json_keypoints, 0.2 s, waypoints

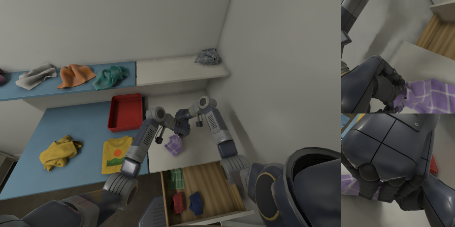R 520 -153 878, 0 0 -100, 34 94 0, 0, tips 22 51 120, 22 62 127, 4 43 120, -12 48 121, -27 50 109. L 444 -144 904, 19 -15 -97, 35 93 -7, 0, tips 13 -39 123, 21 -49 125, 5 -44 124, -12 -47 122, -27 -49 109. Base. Head -10 52. Camera 113 -19 1549, 60 -10 -79, -17 -98 0
{"right": {"points": [520.4, -153.2, 998.0, 516.9, -162.1, 877.9, 523.8, -143.3, 878.0], "thumb": [21.9, 51.0, 120.2], "index": [22.4, 62.1, 126.8], "middle": [4.3, 42.7, 119.8], "ring": [-12.4, 48.5, 121.5], "little": [-27.3, 50.0, 109.3]}, "left": {"points": [421.8, -126.3, 1021.0, 447.8, -134.5, 903.7, 440.8, -153.2, 905.2], "thumb": [13.2, -38.9, 122.7], "index": [21.4, -48.8, 125.2], "middle": [4.9, -44.3, 124.0], "ring": [-12.4, -46.6, 121.9], "little": [-27.1, -49.3, 109.5]}, "base": [0.0, 0.0, 0.000], "head": [-0.174, 0.906]}

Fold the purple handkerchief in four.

{"right": {"points": [517.9, -159.6, 990.3, 514.4, -168.5, 870.3, 521.2, -149.8, 870.4], "thumb": [20.3, 76.8, 103.1], "index": [19.4, 33.8, 114.5], "middle": [4.4, 42.4, 119.6], "ring": [-12.4, 49.8, 121.5], "little": [-27.2, 50.0, 109.3]}, "left": {"points": [418.4, -134.5, 1011.4, 444.7, -142.4, 894.2, 438.0, -161.2, 895.7], "thumb": [17.2, -52.3, 117.2], "index": [19.4, -37.5, 120.2], "middle": [4.7, -41.1, 122.0], "ring": [-12.4, -47.1, 121.6], "little": [-27.1, -49.2, 109.5]}, "base": [0.3, -0.6, 0.000]}
